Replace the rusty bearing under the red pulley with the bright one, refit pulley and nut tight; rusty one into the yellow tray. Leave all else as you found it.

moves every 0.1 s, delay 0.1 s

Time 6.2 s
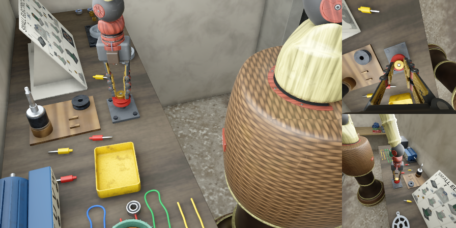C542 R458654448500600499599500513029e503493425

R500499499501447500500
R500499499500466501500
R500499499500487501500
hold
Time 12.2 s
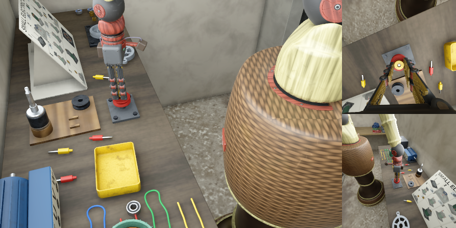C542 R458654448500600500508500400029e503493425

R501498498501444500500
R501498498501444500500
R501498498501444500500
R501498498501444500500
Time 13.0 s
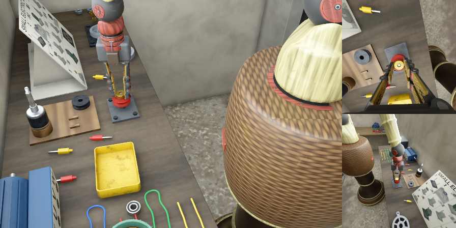C542 R458654448500600500599500514029e503493424

R501498499500448500500
R501498499500467500500
R501498499500487500500
hold
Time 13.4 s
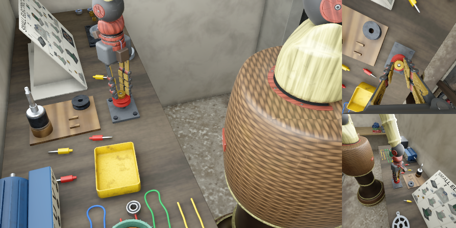C542 R458654448500600500568500573029e503493424

hold
R501499499500502500510
R501499499501504500508
hold
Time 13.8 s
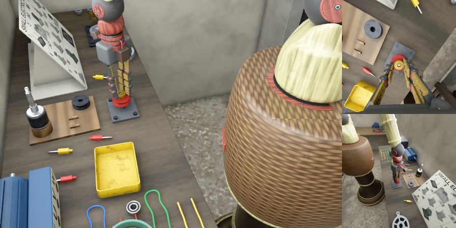C542 R458654448500600500567500574029e503493425

R502499499500505500500
R502499499500523500500
R501498499500543501500
R500498499500553501500
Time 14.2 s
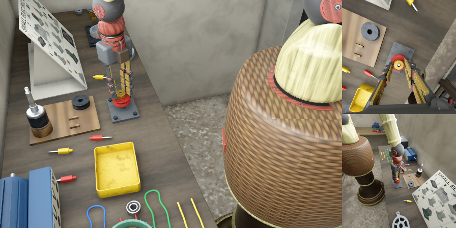C542 R459654448500600500578500563037e503493424

R501498499500555500500
R501498499500555500500
R500498499500555501500
R501498499500555501500
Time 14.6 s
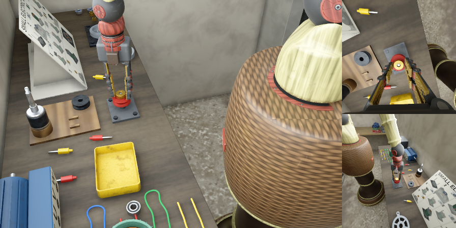C542 R459654448500600500599500489037e503493424

R501498499499555500500
R501498499499555500500
R501498500500555501500
R501498499500555501500
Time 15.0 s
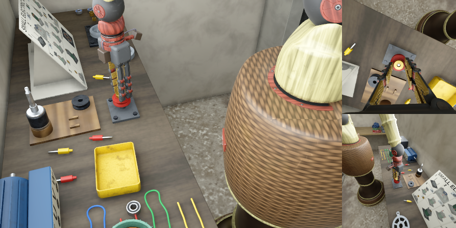C542 R458654448500600500561500421037e503493424

R501498499500555500500
R501498499499555500500
R501498499499554500500
R501498499500555501500
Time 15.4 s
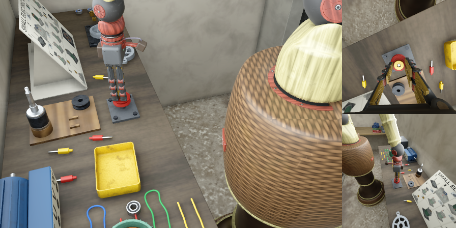C542 R458654448500600500486500401037e503493424

R501498499500555500500
R501499499500555500500
R500499500500555501500
R501498499500555501500
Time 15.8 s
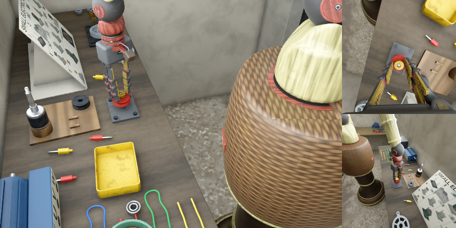C542 R458654448500600500419500441037e503493424

R502498499499555501500
R501498499499555500500
R501498499500555500500
R500498499500555500500
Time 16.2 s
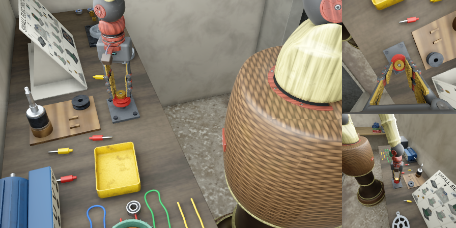C542 R459654448500600500402500517037e503493424

R501499498500555501500
R501498499500555501500
R502498499500554501500
R501498499499554500500
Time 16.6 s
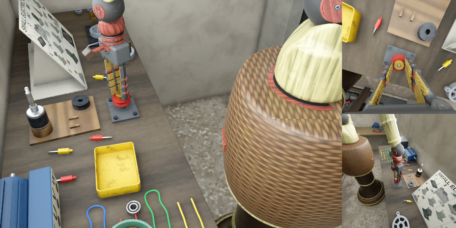C542 R458654448500600500444500583037e503493424

R501499499499552500484
R500498499500535500500
R501498499500516500500
R501498499500505500500
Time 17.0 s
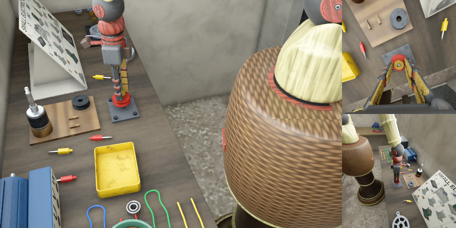C542 R458654448500600500509500600037e503493424

R501499499500498500500
R501499499501478500500
R501498499501456500500
R501498499500446500500
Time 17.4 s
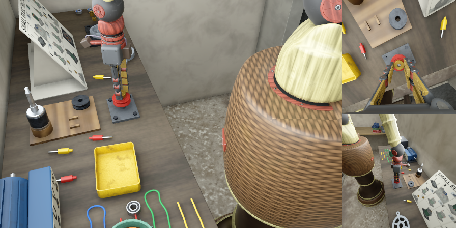C542 R458654448500600500501500600029e503493424

R501498499500444500500
R501498499501444500500
R501498499501444500500
R501498499500444500500
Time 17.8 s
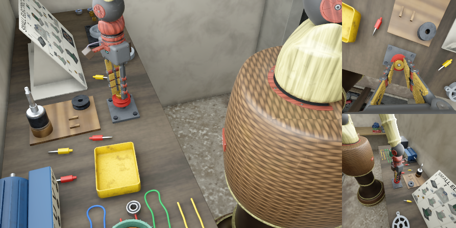C542 R458654448500600500429500571029e503493424

R501498499500444500500
R501498499501444500500
R501498499501444500500
R501498499500445500500
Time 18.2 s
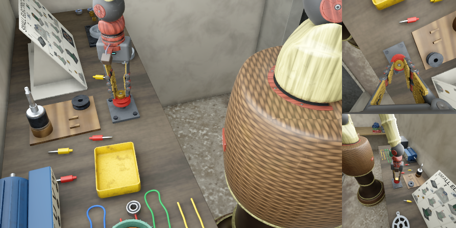C542 R458654448500600500400500497029e504493424

R501498499500445499500
R501498499501444499500
R501498499501444500500
R501498498501444500500
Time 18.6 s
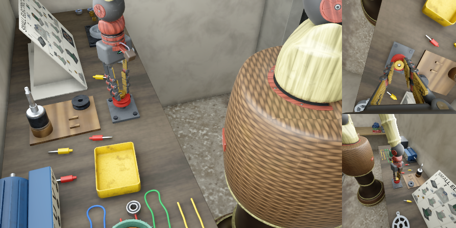C542 R458654448500600500433500425029e504493424

R501498498501444499500
R501498498501444499500
R501498498501444499500
R501498498501444500500
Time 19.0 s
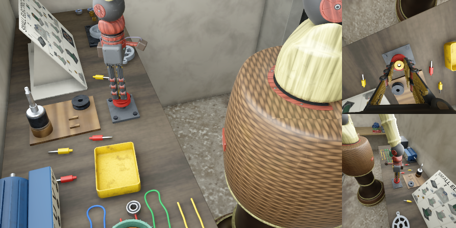C542 R458654448500600500508500400029e504493424

R501498498501444500500
R501498498501444500500
R501498498501444500500
R502498499501444500500
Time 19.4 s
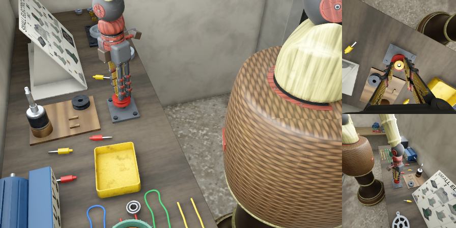C542 R458654448500600500578500438029e503493424

R502498499501444500500
R502498499500444500500
R502498499500444500500
R502498499501444500500
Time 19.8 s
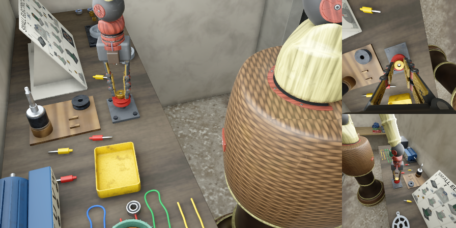C542 R458654448500600500599500514029e504493424

R502498499501448500500
R501498499501467499500
R501498499500487499500
hold
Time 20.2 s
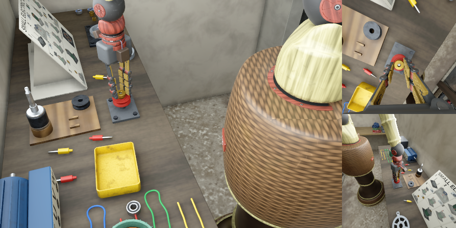C542 R458654448500600500568500573029e504493424

hold
R502499499501502500510
R502499499500504500508
R502499499500504500500
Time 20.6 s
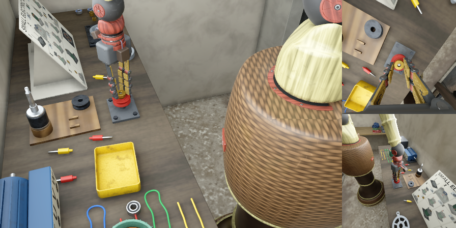C542 R458654448500600500567500574029e504493424

R502499499500505500500
R501498499500522500500
R500498500500543500500
R500498500500553500500
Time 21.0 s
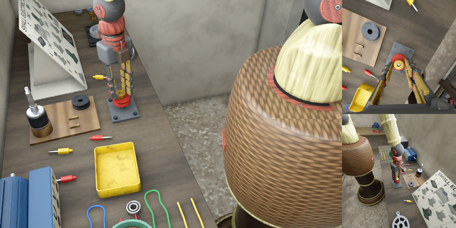C542 R459654448500600500578500563037e504493424

R501498499500555501500
R501498499500555501500
R501498499500555500500
R501498499500555500500
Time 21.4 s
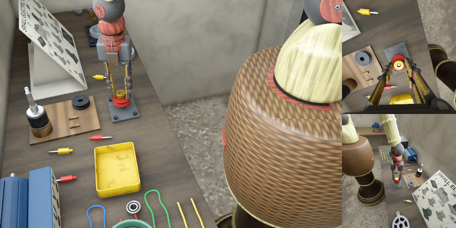C542 R459654448500600500599500490037e504493424

R501498499500555500500
R501499499499555501500
R501499499499555501500
R501498499500555500500
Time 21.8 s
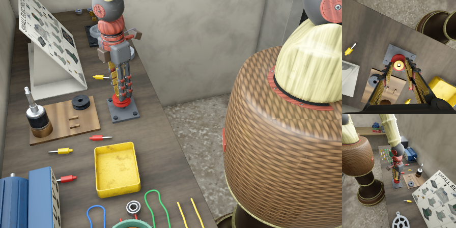C542 R458654448500600500562500421037e504493424

R501498499500555500500
R501498499500555501500
R501498499500555501500
R501498499499555500500
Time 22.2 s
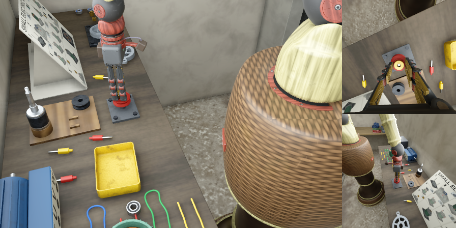C542 R458654448500600500486500401037e504493424

R501499499499555500500
R501499499500555500500
R501498499500555501500
R501498499500555501500
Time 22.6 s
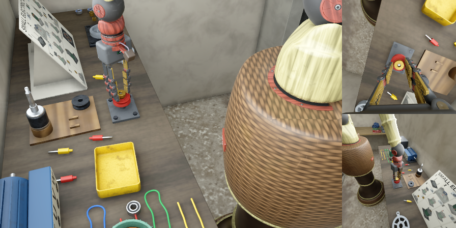C542 R458654448500600500419500441037e504493424

R502498499500555500500
R501498499499555500500
R501498499500554501500
R501499499500555501500
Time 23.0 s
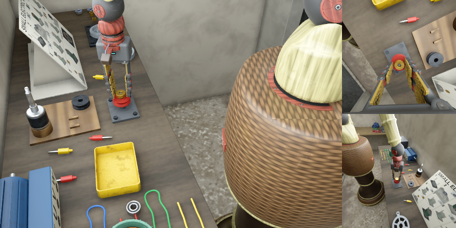C542 R458654448500600500402500517037e504493424

R501499499500555501500
R501498499499555500500
R501498499499555500500
R501498499500555501500
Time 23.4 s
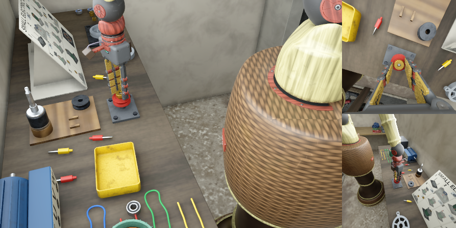C542 R459654448500600500444500583037e504493424

R501498499500551501484
R501498499500535500500
R501498499500516500500
R500499499500505500500
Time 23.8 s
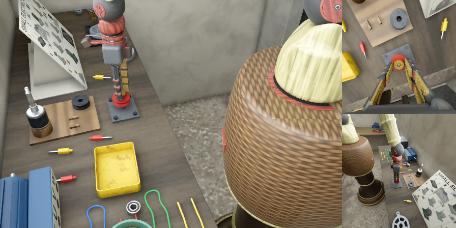C542 R459654448500600500509500600037e504493424

R501498499500497500500
R501498499500478500500
R501498499501457500500
R501498499501446500500
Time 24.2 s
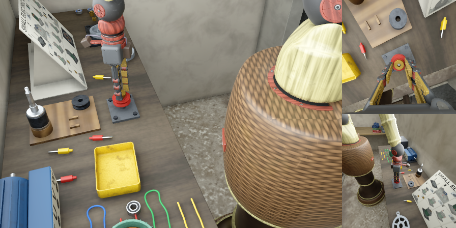C542 R458654448500600500501500600037e504493424

R501498499500444500500
R501498499500444500500
R501498499501445500500
R501498499501444500500
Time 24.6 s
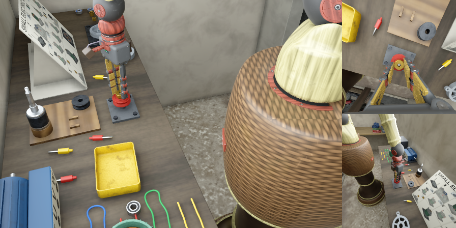C542 R459654448500600500429500570029e504493424

R501498499501444499500
R501498499500444499500
R501498499500444500500
R501498499500444500500
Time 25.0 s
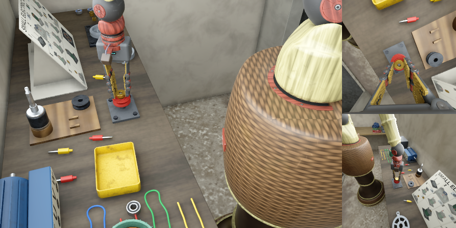C542 R458654448500600500400500497029e504493424

R501498499501444499500
R501498499501444499500
R501498499501444499500
R501498499501445500500
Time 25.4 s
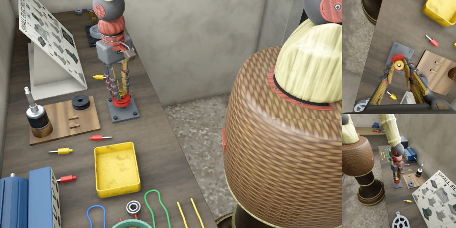C542 R458654448500600500434500425029e504493424

R501498499501444500500
R501498499501444499500
R502498499501444499490
R502498499501444500500
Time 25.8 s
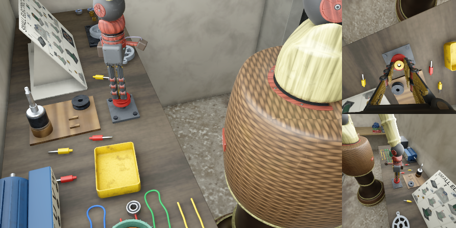C542 R458654448500600500509500400029e504493424

R502498499501444500500
R502498499501444500500
R502498499501444500500
R502498499501444500500
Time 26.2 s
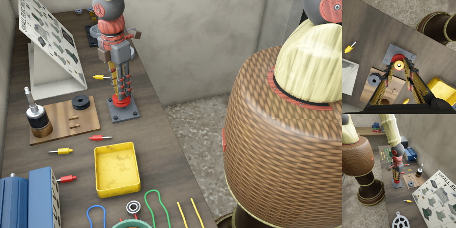C542 R458654448500600499578500438029e504493424

R502498499501444500500
R502498499501444500500
R502498499501444500500
R502498499501444500500
